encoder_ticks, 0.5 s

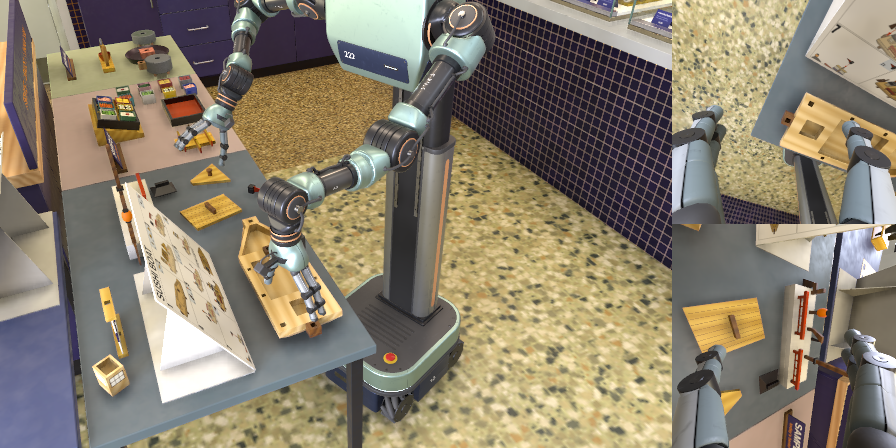R joints -39 76 130 14 -47 76, 427 -386 211, 64 -5 -77, 75 -19 64, 126, tips 0 -75 146, 12 74 147, -12 74 147. L joints 51 0 48 0 -99 90, 656 237 205, 0 0 -100, 0 -100 0, 126, tips 0 75 145, 12 -74 147, -12 -74 147. Torso joints 831. Base. Camera 1217 911 1024, -58 -56 -59, -68 73 -2
1608,2908,3531,2207,1511,2911,126,0,-75,146,12,74,147,-12,74,147,2628,2048,2593,2047,923,3071,126,0,75,145,12,-74,147,-12,-74,147,831,0,0,2048

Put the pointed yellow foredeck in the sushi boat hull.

1704,2820,3562,2465,1226,2648,126,0,-75,146,12,74,147,-12,74,147,2628,2048,2593,2047,923,3072,126,0,75,145,12,-74,147,-12,-74,147,831,0,0,2048
